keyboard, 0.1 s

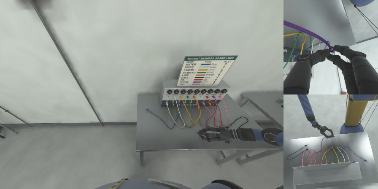R 477 745 345, -71 62 33, -56 -20 -81, 0, tips 0 -13 175, 15 18 178, -15 -4 174. Base. Camera 1745, 0 68 73, 100 1 0

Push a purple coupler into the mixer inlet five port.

> d1 r3 w9 e4
